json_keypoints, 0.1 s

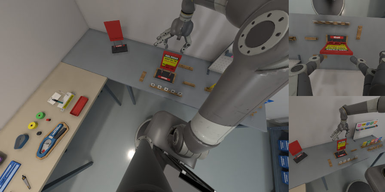R 547 275 340, 0 0 -100, -16 99 0, 83, tips 0 -54 176, 30 124 157, 0 53 178, -30 124 157. Base. Camera -12 184 816, 31 18 -93, 50 -87 0
{"arm": {"points": [547.3, 275.3, 459.8, 554.8, 224.2, 339.8, 538.8, 325.9, 339.7], "thumb": [0.0, -53.6, 176.0], "index": [30.3, 124.0, 157.3], "middle": [0.0, 52.7, 178.0], "ring": [-30.3, 124.2, 157.2]}, "base": [0.0, 0.0, 0.000]}

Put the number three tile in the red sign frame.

{"arm": {"points": [547.6, 275.4, 459.3, 555.6, 221.6, 339.4, 538.7, 328.8, 339.3], "thumb": [0.0, -56.4, 176.0], "index": [30.3, 124.5, 156.9], "middle": [0.0, 55.0, 177.8], "ring": [-30.3, 124.8, 156.5]}, "base": [-5.4, 0.0, 0.000]}
